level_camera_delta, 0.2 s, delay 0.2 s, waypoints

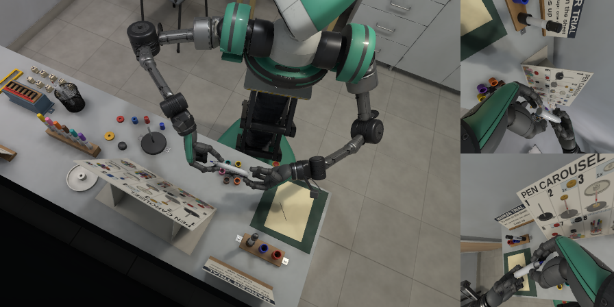R 19 810 360, 89 40 -20, -43 66 -62, 11, tips 16 33 124, 24 59 125, 6 59 124, -10 42 58, -22 41 52. L 125 850 343, -93 -34 13, 37 -88 31, 31, tips 15 -24 124, 24 -69 126, 7 -70 125, -10 -40 66, -21 -39 59. Base. Camera 1072, 6 90 44, 100 -7 0

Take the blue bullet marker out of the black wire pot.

R527511495500500500489t500504499i499498499m500498499r500499501l501499501 L476490503500501499482t500489500i500509500m500511500r500500499l500500500 B500501500
